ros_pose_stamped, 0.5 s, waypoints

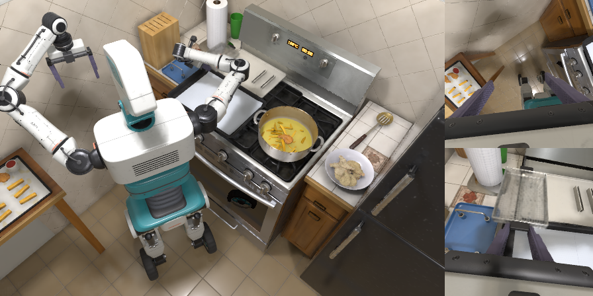R 537 -447 1012, 25 -59 -77, -92 -40 0, 44. L 411 157 1261, 0 0 -100, 0 -100 0, 128. Base. Camera -727 76 2227, 51 -26 -82, -43 -90 2
right_pose: {position: {x: 0.5374, y: -0.4470, z: 1.0119}, orientation: {x: 0.788, y: -0.513, z: 0.284, w: 0.188}}
right_gripper: {position: 0.0444}
left_pose: {position: {x: 0.4114, y: 0.1567, z: 1.2612}, orientation: {x: -1.000, y: 0.000, z: 0.000, w: 0.000}}
left_gripper: {position: 0.1280}
base: {forward: 0.0000, left: 0.0000, turn_left: 0.000}

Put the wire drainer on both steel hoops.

right_pose: {position: {x: 0.6190, y: -0.3028, z: 1.0120}, orientation: {x: 0.788, y: -0.510, z: 0.289, w: 0.188}}
right_gripper: {position: 0.0344}
left_pose: {position: {x: 0.4112, y: 0.1570, z: 1.2611}, orientation: {x: -1.000, y: 0.000, z: 0.000, w: 0.000}}
base: {forward: 0.0000, left: -0.0001, turn_left: 0.000}
